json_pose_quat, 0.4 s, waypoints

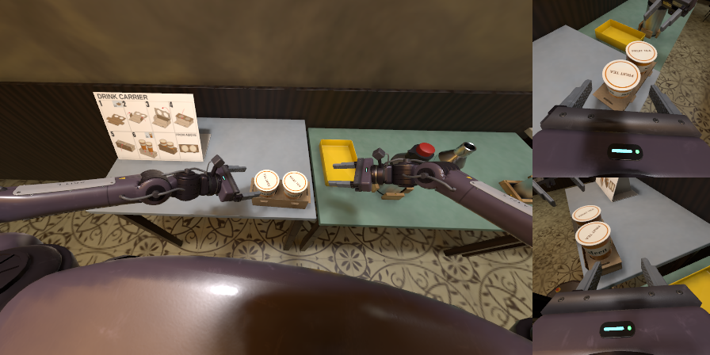R 521 -190 154, 22 84 -50, 97 -25 0, 70. L 439 111 175, 49 -69 -54, -82 -58 0, 103. Base. Camera 124 9 709, 53 7 -84, 13 -99 0
{"right": {"position": [0.521, -0.190, 0.154], "rotation": [0.306, -0.684, -0.530, -0.397], "gripper": 0.070}, "left": {"position": [0.439, 0.111, 0.175], "rotation": [0.222, 0.778, -0.403, 0.428], "gripper": 0.103}, "base": [0.000, 0.000, 0.000]}

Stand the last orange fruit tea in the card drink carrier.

{"right": {"position": [0.522, -0.190, 0.154], "rotation": [0.305, -0.684, -0.531, -0.396]}, "left": {"position": [0.423, 0.134, 0.209]}}
